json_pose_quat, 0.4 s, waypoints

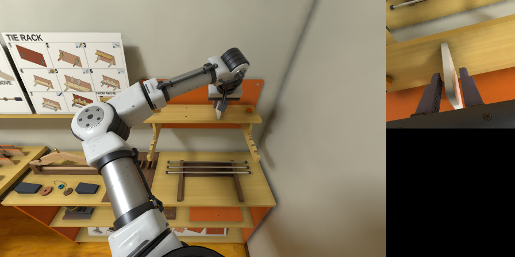R 798 -109 414, 51 0 -86, 1 100 1, 28. Base. Head 0 39. Camera 256 0 731, 78 0 -63, 0 -100 0
{"arm": {"position": [0.798, -0.109, 0.414], "rotation": [0.263, 0.003, 0.965, 0.002], "gripper": 0.028}, "base": [0.000, 0.000, 0.000], "head": [0.000, 0.682]}

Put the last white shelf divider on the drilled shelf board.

{"arm": {"position": [0.733, -0.056, 0.415], "rotation": [0.263, 0.003, 0.965, 0.003]}}
